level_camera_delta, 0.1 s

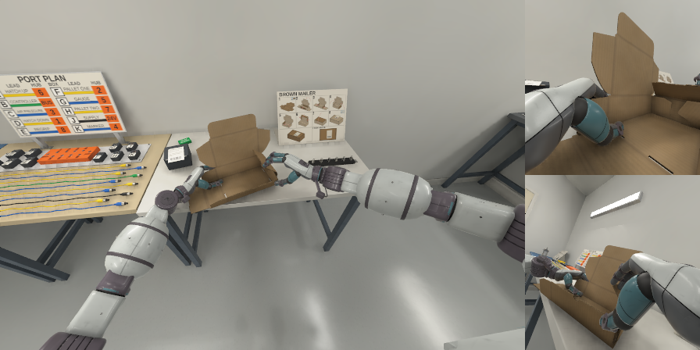R 43 525 534, -72 66 23, -51 -72 47, 71, tips 22 12 153, 30 104 155, 6 103 154. L -213 615 591, 72 56 41, 9 51 -86, 26, tips 33 -44 150, 30 -93 154, 6 -88 154. Base. Head -7 45. Camera 1482, 0 71 71, 100 0 0

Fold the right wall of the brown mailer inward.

R502500501488486510501t500500500i500501500m500501500 L501510499500501502515t488516503i501503500m500501500
